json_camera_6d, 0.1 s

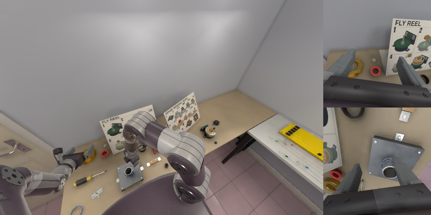R -205 361 737, -20 67 72, 72 59 -35, 74. L -467 243 636, -16 -26 95, 98 -12 14, 94. Base. Camera 886, 0 -73 -69
{"right": {"position": [-0.205, 0.361, 0.737], "rotation": [0.660, -0.448, 0.603, 0.724, 0.593, -0.352], "gripper": 0.074}, "left": {"position": [-0.467, 0.243, 0.636], "rotation": [-0.078, -0.959, -0.273, 0.983, -0.120, 0.138], "gripper": 0.094}, "base": [0.000, 0.000, 0.000]}

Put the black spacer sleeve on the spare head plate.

{"right": {"position": [-0.201, 0.351, 0.743], "rotation": [0.850, -0.232, 0.474, 0.483, 0.702, -0.523], "gripper": 0.074}, "left": {"position": [-0.467, 0.243, 0.636], "rotation": [-0.077, -0.959, -0.274, 0.983, -0.119, 0.139], "gripper": 0.094}, "base": [0.000, 0.000, -0.001]}
